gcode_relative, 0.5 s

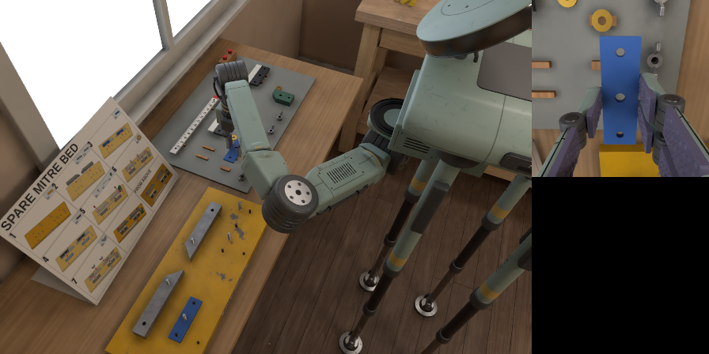R 625 67 90, 0 0 -100, -100 1 0, 31. Base. Camera 221 795 1007, 24 -57 -79, -92 -40 1

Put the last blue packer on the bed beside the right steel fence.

G91 G1 X-43.2 Y108.0 Z-0.1 A0.2 B-0.1 C0.5 S0.4
